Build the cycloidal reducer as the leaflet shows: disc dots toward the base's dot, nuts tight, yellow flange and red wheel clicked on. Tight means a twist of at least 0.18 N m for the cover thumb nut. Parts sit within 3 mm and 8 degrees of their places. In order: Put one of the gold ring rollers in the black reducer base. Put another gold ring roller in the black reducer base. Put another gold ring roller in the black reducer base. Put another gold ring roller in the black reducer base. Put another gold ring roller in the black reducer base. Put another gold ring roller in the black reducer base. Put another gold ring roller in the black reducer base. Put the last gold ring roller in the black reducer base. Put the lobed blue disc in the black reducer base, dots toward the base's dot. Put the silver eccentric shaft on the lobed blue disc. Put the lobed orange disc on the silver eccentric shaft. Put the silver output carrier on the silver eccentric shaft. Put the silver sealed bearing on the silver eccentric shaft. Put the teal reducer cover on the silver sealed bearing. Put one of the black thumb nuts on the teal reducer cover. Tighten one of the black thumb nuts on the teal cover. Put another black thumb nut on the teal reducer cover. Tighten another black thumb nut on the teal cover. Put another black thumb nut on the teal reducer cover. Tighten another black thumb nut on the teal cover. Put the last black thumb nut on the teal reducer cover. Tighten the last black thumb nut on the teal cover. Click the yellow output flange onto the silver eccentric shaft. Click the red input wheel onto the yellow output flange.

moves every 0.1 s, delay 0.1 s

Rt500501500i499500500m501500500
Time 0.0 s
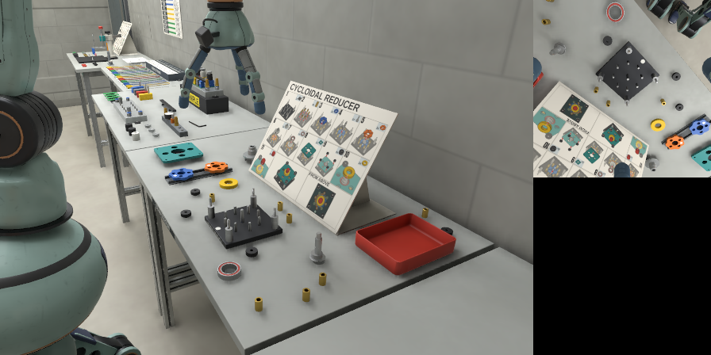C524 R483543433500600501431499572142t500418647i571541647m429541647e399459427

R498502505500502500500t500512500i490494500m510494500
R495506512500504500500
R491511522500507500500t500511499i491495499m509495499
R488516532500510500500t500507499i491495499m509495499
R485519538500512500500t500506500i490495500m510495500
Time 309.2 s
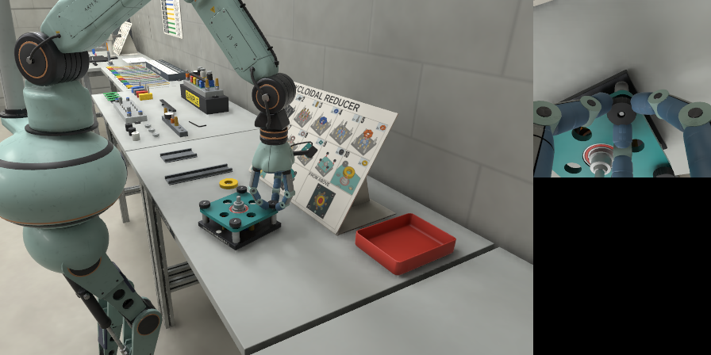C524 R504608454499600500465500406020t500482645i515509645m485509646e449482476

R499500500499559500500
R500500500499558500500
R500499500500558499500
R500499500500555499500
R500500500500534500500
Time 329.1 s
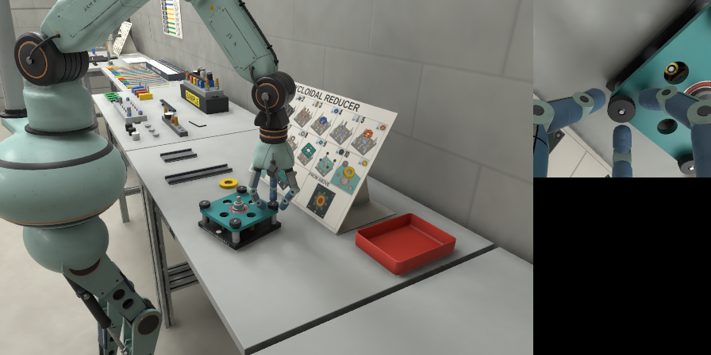C524 R504607454499600500415499553035t500475647i522513646m478513646e449482476

hold
R500501500
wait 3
R501501500500501500500t500505500i496498500m504498500
R501502500500503500500
R500501500500509500500t500505500m504498500
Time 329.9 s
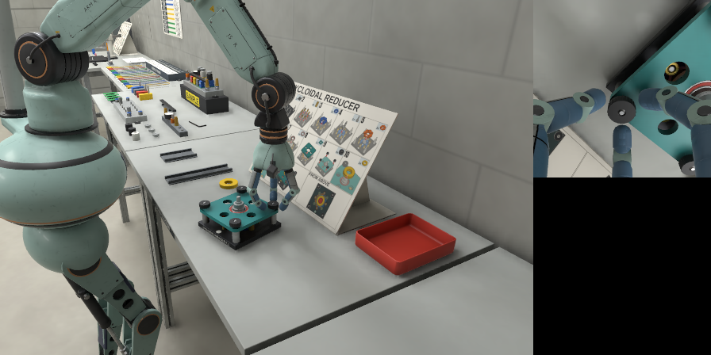C524 R504608454499600500416499554034t500476647i521512646m479513646e449482476

R500500500500517500500t500505500i496498500m504497500
R500500500500534500500i496498500m504497500
R500500500500550500500t500504498i495497498m505497498
R500500500499556500500t500510495i487493493m512493493
R500500500499558500500t500516491i481489488m519489488
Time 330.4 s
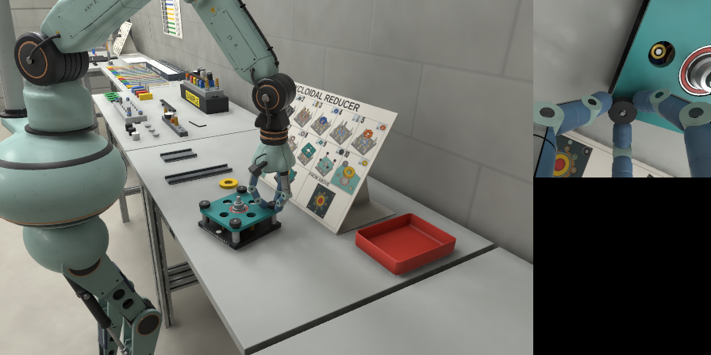C524 R504608454499600501453499588023t500481647i517510647m484510647e449483476

R500500500500559500500t500515492i482490489m517489489
R500499500500559500500t500516492i480489488m518488488
R500499500500558500500t500516492m519488488
R500499501499559500500
R500499500499558500500i480489488
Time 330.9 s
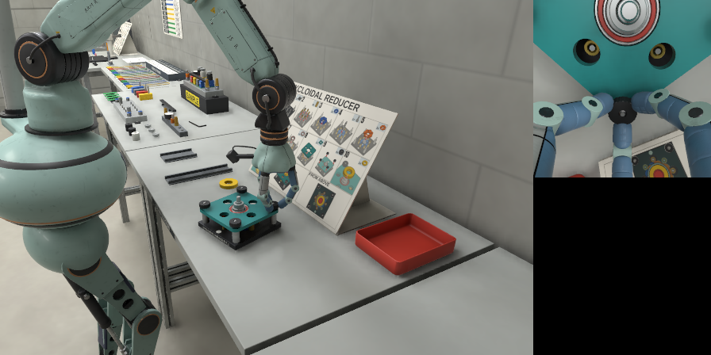C524 R504608454499600501558500582020t500483646i516509645m485509645e449483476

R500499500500559499500
R500499500500560499500
R500499500500558500500
R501499500500559500500
R501499500500558500500
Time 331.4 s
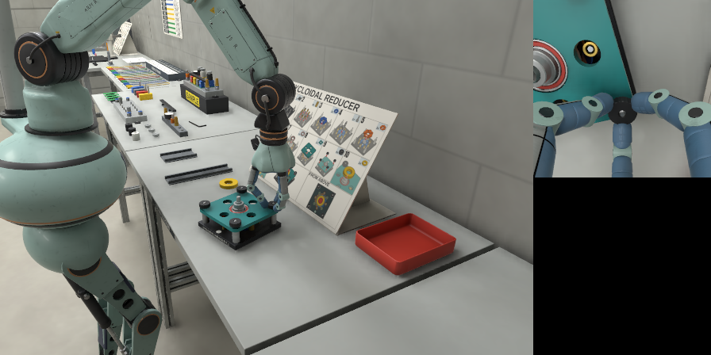C524 R504608454499600500599501485019t500483646i516509645m485509645e449483476

R500499500499558500500
R500499500499559500500
R501499500500559499500
R501499500500558499500
R500499500499551500500
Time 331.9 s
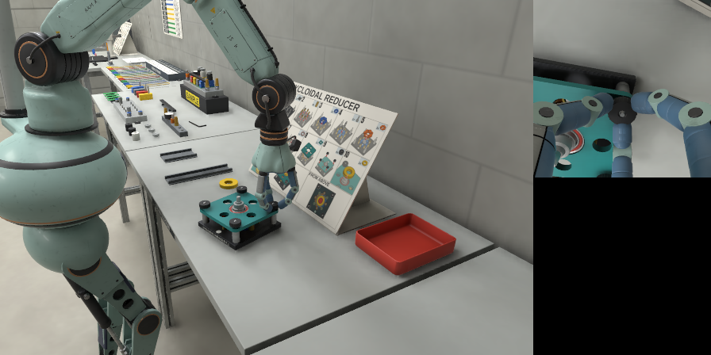C524 R504609454499600501531501405020t500483646i516508645m485509645e449483476

R501499500499542500500
R501499500500533500500i478492487m517486488
R501499499500525500500m516484488
R500499500500519500500i477495488m515481488
R500498500500515500500i477498489m514479488
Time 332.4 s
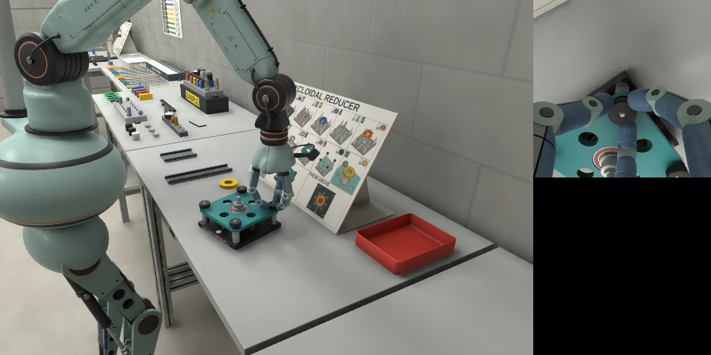C524 R504609454499600501459500409020t500483646i517504645m487513645e449483476

R500498500500512500500
R500499500499510500500i476500489
Ri475500488m514479487
R500499500500502500500
hold
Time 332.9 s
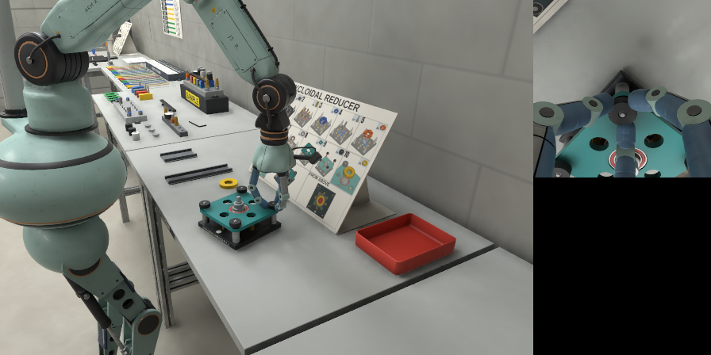C524 R504608454499600500442499419019t500483646i516506645m486512645e449483476

Rm515479487
hold
hold
R500499500500510500500
R500499500500520500500
